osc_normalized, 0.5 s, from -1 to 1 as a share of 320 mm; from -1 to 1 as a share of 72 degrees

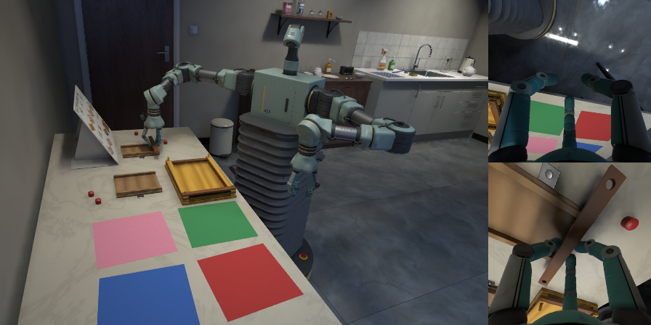R 360 -515 39, 0 0 -100, -87 49 0, 20, tips 0 -22 146, 13 10 144, -13 10 144. L 380 296 117, 0 0 -100, -26 97 0, 42, tips 0 29 147, 25 -15 147, -25 -14 147. Base. Camera 1347 702 693, -75 -51 -43, -59 80 9

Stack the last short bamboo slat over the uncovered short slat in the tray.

[-0.003, 0.209, 0.104, 0.002, 0.005, -0.349, 0.93, 0.000, 0.006, -0.003, -0.009, -0.005, -0.003, 0.007, -0.003, -0.004, 0.000, 0.000, 0.000, 0.000, 0.000, 0.000, 0.41, 0.000, 0.000, 0.000, 0.000, 0.000, 0.000, 0.000, 0.000, 0.000, 0.000, 0.000, 0.000]
